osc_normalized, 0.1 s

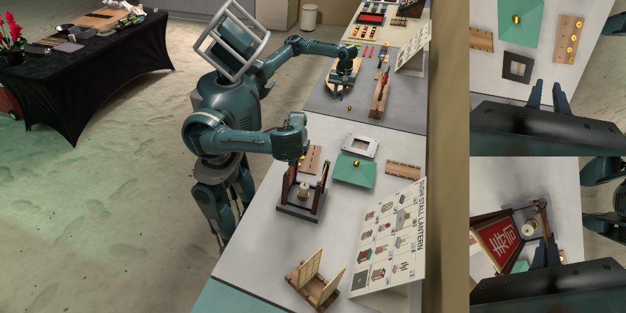R 302 1 218, 0 0 -100, -100 2 0, 4. L 397 387 326, -1 0 -100, -100 1 1, 21. Base. Camera 502 -935 1086, -33 67 -66, 91 41 -4

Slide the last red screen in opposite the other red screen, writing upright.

[0.000, -0.006, -0.033, 0.000, 0.000, 0.000, 1.00, 0.000, 0.000, 0.000, 0.000, 0.000, 0.000, 0.62, 0.000, 0.000, 0.000]
